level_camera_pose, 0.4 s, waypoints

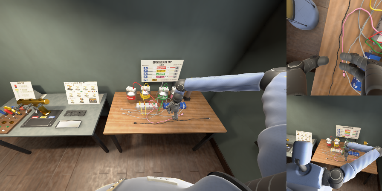R 273 788 534, 1 100 0, -22 0 98, 28, tips 0 -26 159, 15 24 160, -15 24 160. Base. Camera 971, 0 70 72, 100 0 0
R568697384501600500478500598028t500500500i500500500m500500500 B500500500

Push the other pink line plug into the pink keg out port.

R604698392501600500474500596028
